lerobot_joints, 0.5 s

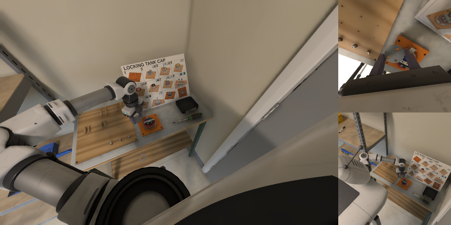R joints -55 102 95 118 82 80 -103, 673 -27 877, 1 0 -100, 66 -75 0, 53. Torso joints 602. Base. Camera 241 -32 1389, 59 -27 -76, -41 -91 0
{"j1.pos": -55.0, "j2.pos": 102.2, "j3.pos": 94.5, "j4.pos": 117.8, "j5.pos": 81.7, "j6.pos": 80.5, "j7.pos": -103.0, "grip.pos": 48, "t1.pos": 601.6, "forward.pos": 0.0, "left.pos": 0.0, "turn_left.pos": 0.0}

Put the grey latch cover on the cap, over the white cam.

{"j1.pos": -48.2, "j2.pos": 102.0, "j3.pos": 95.7, "j4.pos": 120.6, "j5.pos": 82.7, "j6.pos": 79.0, "j7.pos": -111.4, "grip.pos": 39, "t1.pos": 601.6, "forward.pos": 0.0, "left.pos": 0.0, "turn_left.pos": 0.0}
